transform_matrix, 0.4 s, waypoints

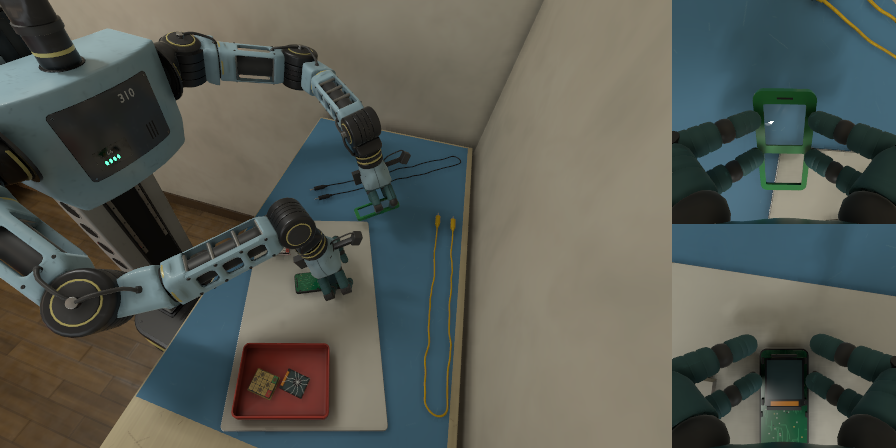R 593 32 20, 36 25 -90, 58 -82 0, 39, tips 19 -27 112, 19 27 112, -19 27 111, -19 -27 111. L 608 247 50, 37 1 -93, 56 -80 22, 34, tips 19 25 111, 19 -25 111, -19 -25 111, -19 25 110. Base. Camera 715 -296 614, -26 59 -77, 90 43 3
right matrix: 0.735 0.576 0.358 0.593 0.517 -0.818 0.254 0.032 0.439 -0.001 -0.898 0.020; gripper: 0.039; thumb: 0.019 -0.027 0.112; index: 0.019 0.027 0.112; middle: -0.019 0.027 0.111; ring: -0.019 -0.027 0.111
left matrix: 0.739 0.564 0.370 0.608 0.604 -0.797 0.007 0.247 0.299 0.218 -0.929 0.050; gripper: 0.034; thumb: 0.019 0.025 0.111; index: 0.019 -0.025 0.111; middle: -0.019 -0.025 0.111; ring: -0.019 0.025 0.110
base: 0.000 0.000 0.000

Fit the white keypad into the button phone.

right matrix: 0.752 0.554 0.357 0.572 0.500 -0.832 0.238 0.035 0.430 0.000 -0.903 0.043; gripper: 0.033; thumb: 0.019 -0.025 0.111; index: 0.019 0.025 0.111; middle: -0.019 0.025 0.110; ring: -0.019 -0.025 0.110
left gripper: 0.019; thumb: 0.019 0.008 0.101; index: 0.019 0.001 0.091; middle: -0.019 0.001 0.090; ring: -0.019 -0.001 0.088
